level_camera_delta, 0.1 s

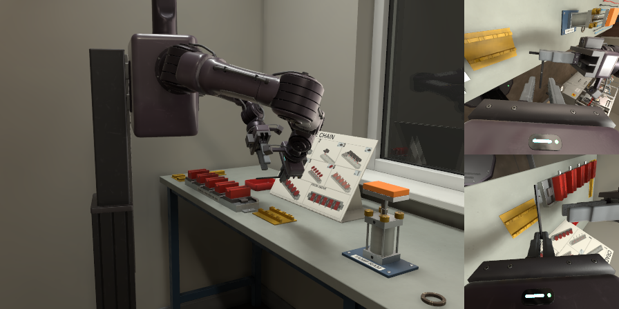R 163 315 1375, -17 71 69, -17 -71 69, 4. L 109 278 1402, 17 71 -68, 18 -70 -69, 26. Base. Camera 471, 0 17 98, 100 0 0

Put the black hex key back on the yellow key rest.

R500500500500500500496 L500503497499500499500 B500500500
